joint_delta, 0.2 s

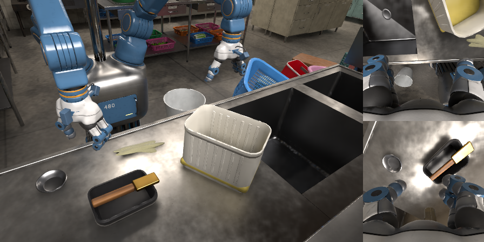R joints -16 44 -24 74 -5 64 -41, 572 -202 225, 0 -1 -100, 74 67 -1, 61, tips 0 -42 116, 15 42 117, -15 42 117. L joints 6 27 -4 85 -20 66 89, 507 307 263, 0 0 -100, 0 -100 0, 115, tips 0 72 116, 15 -71 117, -15 -71 117. Torso joints 188. Camera 1078 -242 623, -67 44 -60, 52 85 4

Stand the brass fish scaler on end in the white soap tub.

R505540485454522505577490t500510498i500492499m500492499
